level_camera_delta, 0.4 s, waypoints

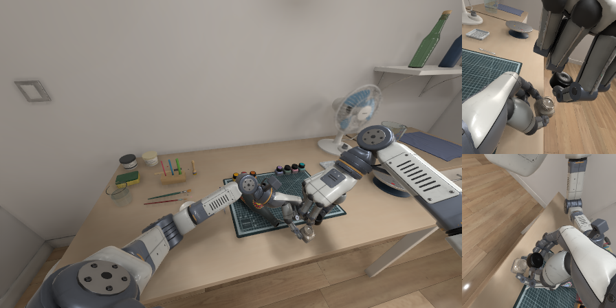R 223 361 245, 0 100 2, -94 1 -34, 25, tips 15 27 124, 24 67 125, 7 66 125, -10 43 56, -22 42 51. L 218 442 254, 41 63 -66, -84 -1 -54, 17, tips 13 -24 124, 15 -67 126, 6 -45 63, -11 -43 55, -22 -42 50. Camera 543, 0 56 83, 100 0 0

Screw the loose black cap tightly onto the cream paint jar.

R500500500500500500485t502515496i499493498m499492497r500500500l501500500 L500500500500500500485t507457481i508543478m500500500r500500500l501501501
